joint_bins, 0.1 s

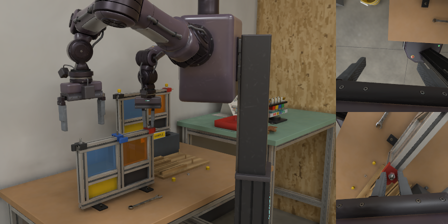R joints 112 57 -128 130 -68 -3 -125, 350 -225 999, 0 0 -100, 97 24 0, 23. L joints 147 69 -140 129 -82 16 -67, 363 305 1116, 0 0 -100, -50 -87 0, 110. Torso joints 837. Base. Camera -164 1223 1344, 28 -94 -19, -96 -28 -1

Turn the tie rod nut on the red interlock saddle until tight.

128 128 128 128 128 128 123 0 128 128 128 128 128 128 128 255 128 128 128 128
